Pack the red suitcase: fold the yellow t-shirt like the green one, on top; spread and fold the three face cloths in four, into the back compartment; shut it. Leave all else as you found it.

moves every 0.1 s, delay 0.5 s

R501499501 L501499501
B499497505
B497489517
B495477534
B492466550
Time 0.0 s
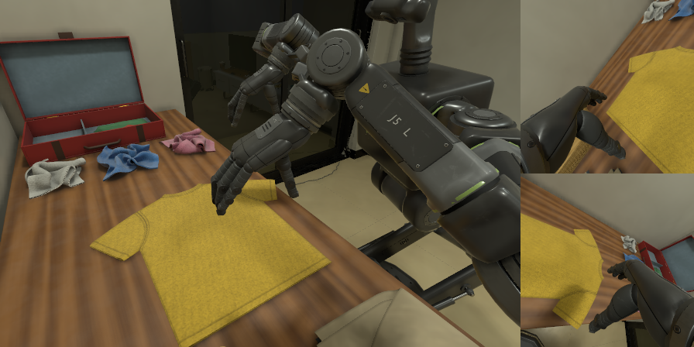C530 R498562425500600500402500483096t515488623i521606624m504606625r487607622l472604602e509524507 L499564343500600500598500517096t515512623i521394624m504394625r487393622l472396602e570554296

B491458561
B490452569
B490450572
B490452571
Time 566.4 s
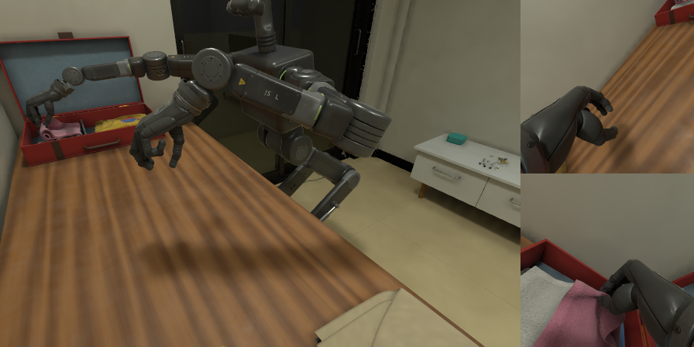C530 R292594506475596485419471450003t516532625i521551626m503551626r488547622l472549609e395551557 L448569381490599498598510519030t515476625i524431625m506431625r490460566l479461559e550551384

R501496501t499492499i500517500m501521501r499525502l500523500
R501497501t499489499i500521499m501517499r501518500l500521500
Rt499487500i499518497m500514499r501509499l501512499
R501497500t500493500i500510499r501505498l501506499
R502497500t500498500i500503500m500503500
R502496500
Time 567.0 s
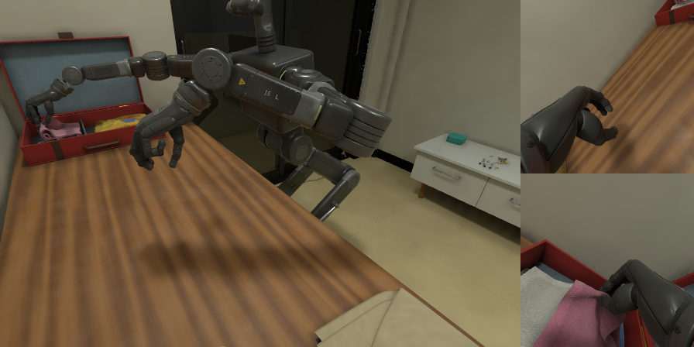C530 R292594506475596485419470450005t516532625i521551626m503553626r487551622l471553610e395551556 L448569381490599498598510519030t515476625i524431625m506431625r490460566l479461559e550551384

hold
R501497501
R501497501
R501497501
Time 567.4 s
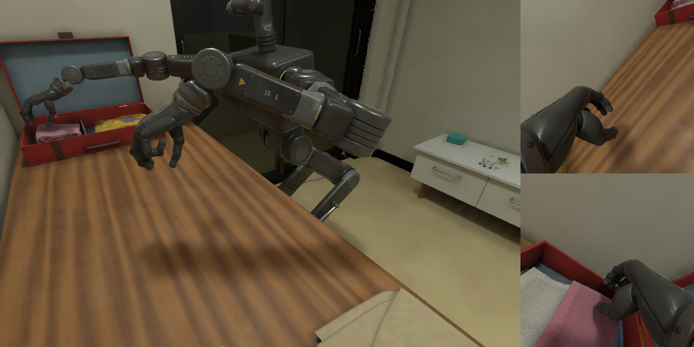C530 R292593506475596485419470450036t515521624i521573625m504572625r487569622l472572609e395550556 L448569381490599498598510519030t515476625i524431625m506431625r490460566l479461559e550551384

R501496501
R502491501
R504486502
R507479504
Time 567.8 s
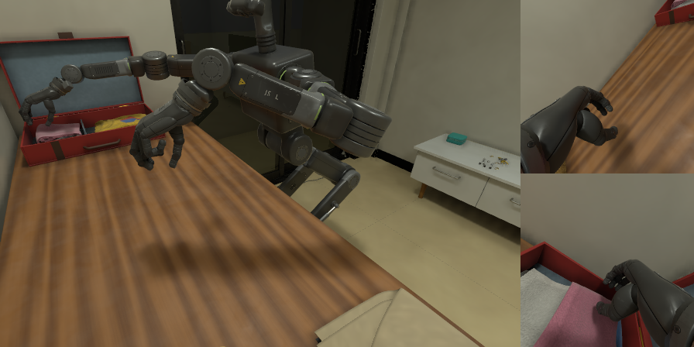C530 R292592505475596485419470450037t515521624i521573625m504573625r488573621l472574609e395550556 L448569381490599498598510519030t515476625i524431625m506431625r490460566l479461559e550551384

R509474506
R511472507500500499500e502479517
R513473507501499498500e504478515
R516475506502499497500
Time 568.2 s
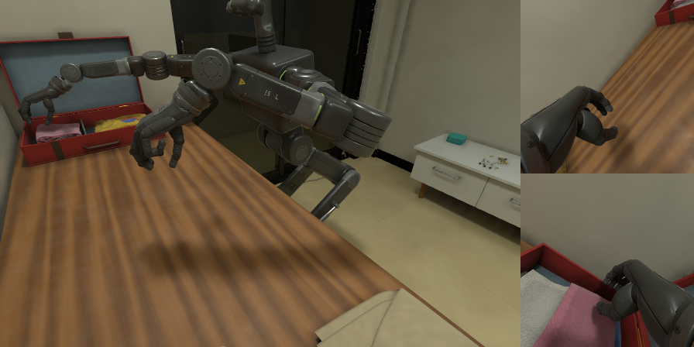C530 R292591505475596484419470450037t515521624i521573625m504573625r488573621l472574609e395550555 L448569381490599498598510519030t515476625i524431625m506431625r490460566l479461559e550551384

R518477508502500497500
R520479509502500497500
R522482511502500497500
R523485512502500496500
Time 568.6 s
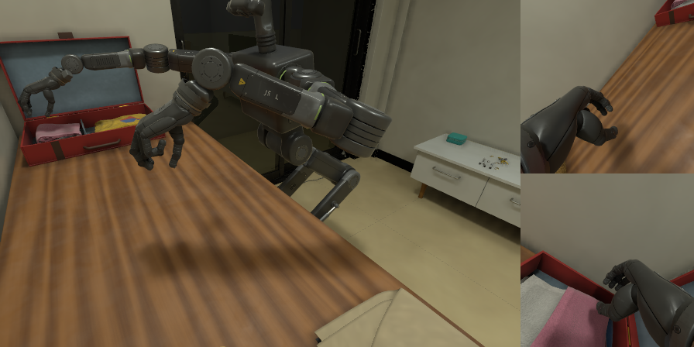C530 R295582507475596485418471450037t515521624i521573625m504573625r488573621l472574609e396543563 L448569381490599498598510519030t515476625i524431625m506431625r490460566l479461559e550551384

R524487512502500496500
R525490513502500495500
R524492512502500496500
R520494511502500497500
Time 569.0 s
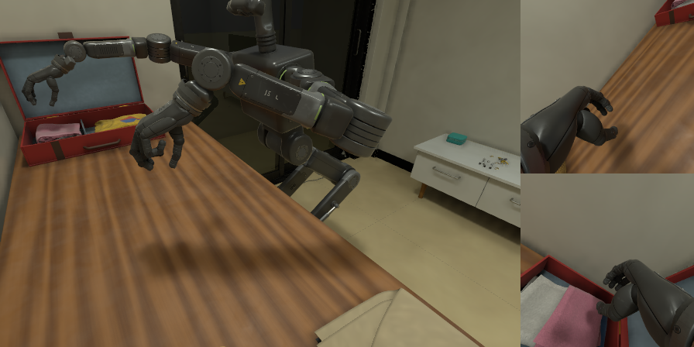C530 R301574510479597487418475449037t515521624i521573625m504573625r488573621l472574609e398535570 L448569381490599498598510519030t515476625i524431625m506431625r490460566l479461559e550551384

R515496508502500498500e505493510
R508498504
R504499501
hold
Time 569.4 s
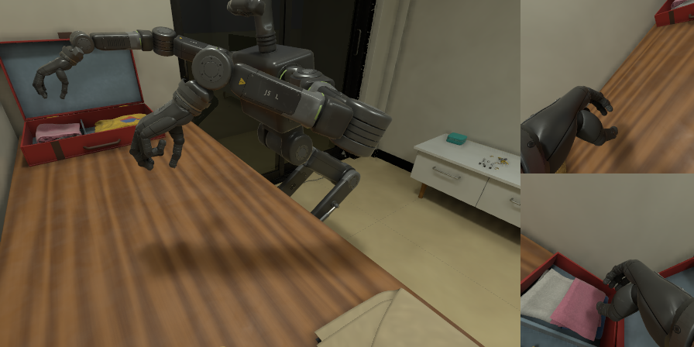C530 R311569514484598490416481448037t515521624i521573625m504573625r488573621l472574609e401530580 L448569381490599498598510519030t515476625i524431625m506431625r490460566l479461559e550551384

hold
hold
B497500500
B487500500
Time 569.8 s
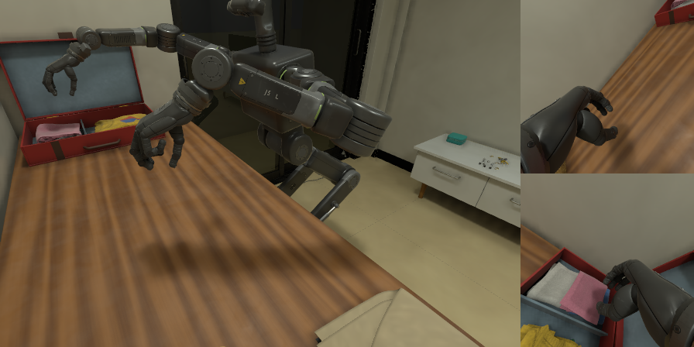C530 R316568518487599492416484448037t515521624i521573625m504573625r488573621l472574609e403527585 L448569381490599498598510519030t515476625i524431625m506431625r490460566l479461559e550551384

B472500499
R504496503 B457500499
B446500499
B439500499
B436501499
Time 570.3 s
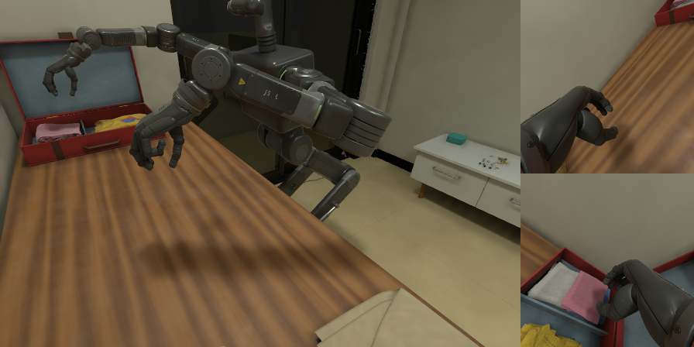C530 R317568518487599492416485448037t515521624i521573625m504573625r488573621l472574609e403527585 L448569381490599498598510519030t515476625i524431625m506431625r490460566l479461559e550551384

B437501499
B443500499
B451500499
B463500500
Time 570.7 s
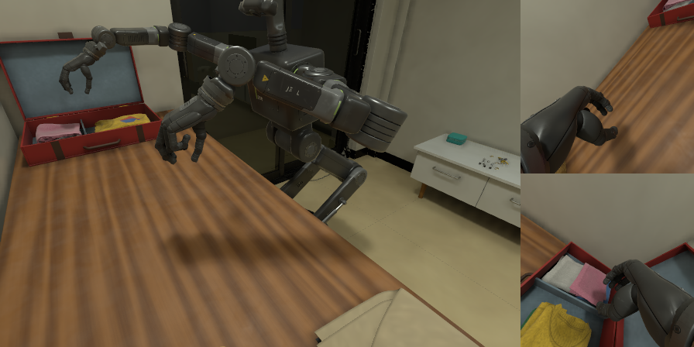C530 R330567526487599492416485448037t515521624i521573625m504573625r488573621l472574609e417527595 L461569390490599498598510519030t515476625i524431625m506431625r490460566l479461559e564551392

B477500500
hold
hold
hold
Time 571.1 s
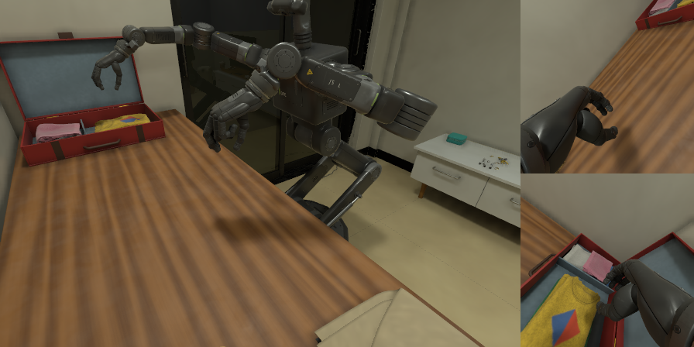C530 R350567539487599492416485449037t515521624i521573625m504573625r488573621l472574609e439527607 L481569402490599498598510519030t515476625i524431625m506431625r490460566l479461559e585551405

hold
hold
hold
hold
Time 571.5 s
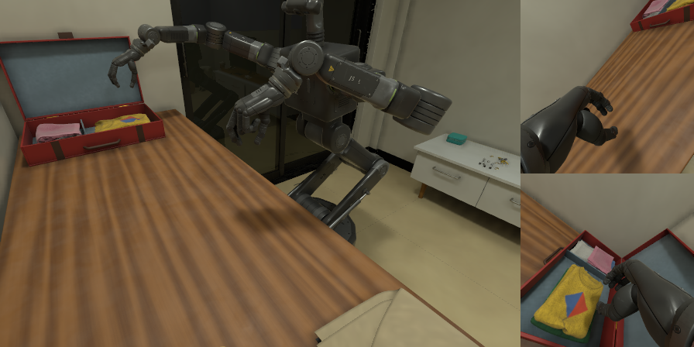C530 R362567547486599492416484449037t515521624i521573625m504573625r488573621l472574609e448527613 L493569409489599498598511519030t515476625i524431625m506431625r490460566l479461559e594551411

hold
hold
hold
hold
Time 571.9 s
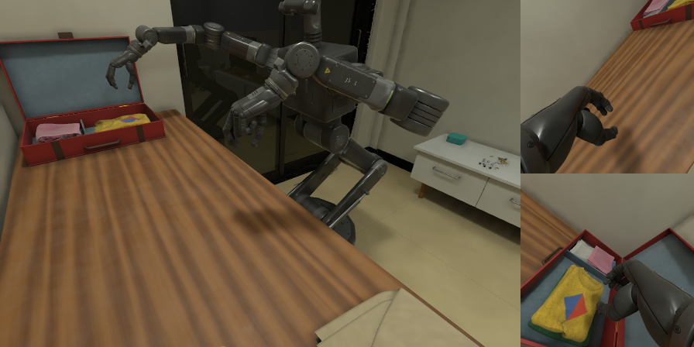C530 R361568546487599492416485449037t515521624i521573625m504573625r488573621l472574609e448527613 L491569408490599498598510519030t515476625i524431625m506431625r490460566l479461559e593551411

hold
Re496510500
Re495515501
Re495520502 Le500500500
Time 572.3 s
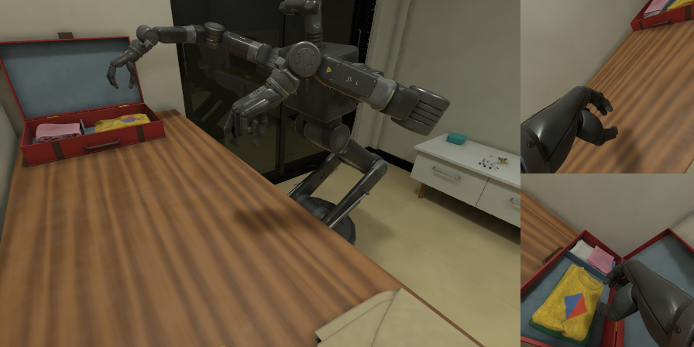C530 R361568546487599492416485449037t515521624i521573625m504573625r488573621l472574609e448527613 L491569409490599498598510519030t515476625i524431625m506431625r490460566l479461559e594551411

Re496520501
Re496519500
Re495520498
R501499500e496519498
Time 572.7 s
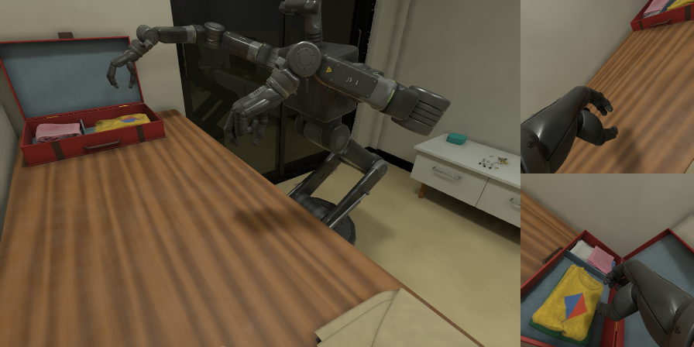C530 R361568546487599492416485449037t515521624i521573625m504573625r488573621l472574609e448528613 L492569409490599498598510519030t515476625i524431625m506431625r490460566l479461559e594551411

Re496520497
Re496517496
Re497517495
Re496519493
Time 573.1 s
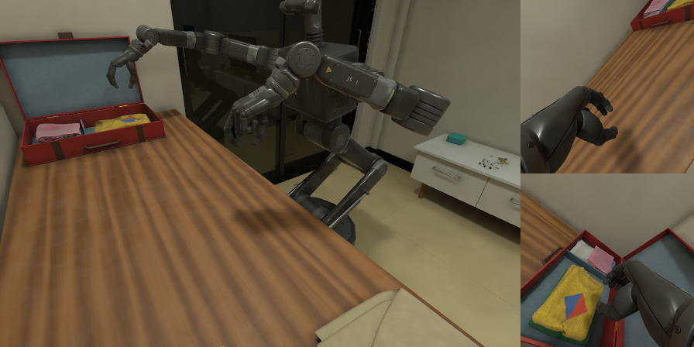C530 R361568546487599492416485449037t515521624i521573625m504573625r488573621l472574609e446536614 L492569409490599498598510519030t515476625i524431625m506431625r490460566l479461559e594551411

Re497518493
Re497519492
Re497518491
hold
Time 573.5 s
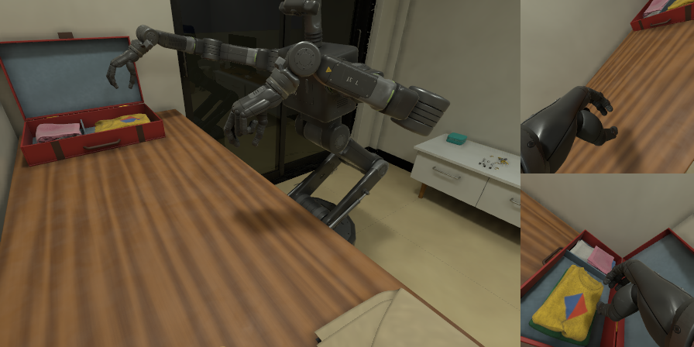C530 R361568546487599492416484449037t515521624i521573625m504573625r488573621l472574609e445543613 L491569408490599498598510519030t515476625i524431625m506431625r490460566l479461559e594551411

R501499501
hold
hold
hold
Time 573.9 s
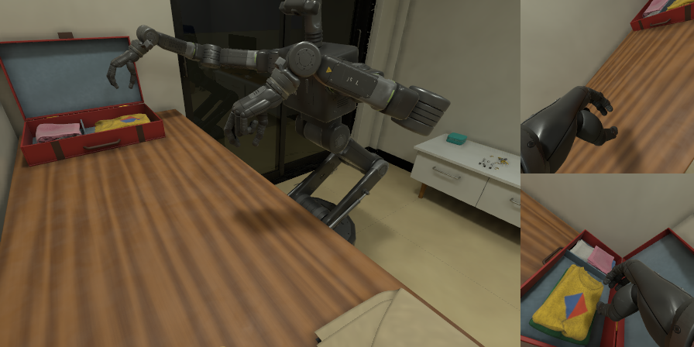C530 R361568546487599492416484449037t515521624i521573625m504573625r488573621l472574609e443550611 L492569409490599498598510519030t515476625i524431625m506431625r490460566l479461559e594551411

R504497503496501501500t500496500i500504500m500504500r500504500l500504500
R507494505492503503500
R510491509487505505500i500503500m500503500
R512490511484506507500
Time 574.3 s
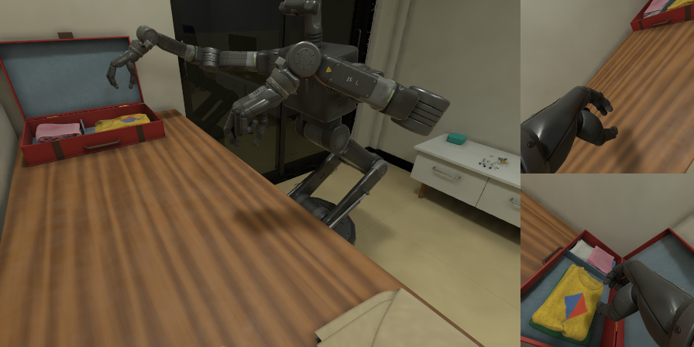C530 R361568546487599492416485449037t515521624i521573625m504573625r488573621l472574609e443553610 L492569409490599498598510519030t515476625i524431625m506431625r490460566l479461559e594551411

R513490512482506507500
R513491512482506507500
R513491512482506507500
R513492512482506507500
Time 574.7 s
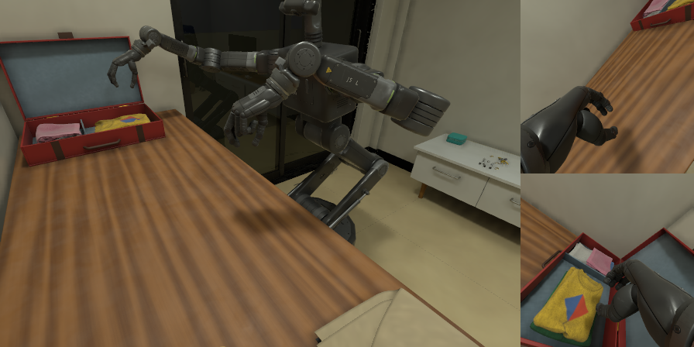C530 R362567547484598486415479452043t515518624i521576625m504576625r488576621l472578609e444554613 L492569408490599498598510519030t515476625i524431625m506431625r490460566l479461559e594551411

R512493512482506507500
R511494511482506507500
R511496511482507507500
R511497511482507507500
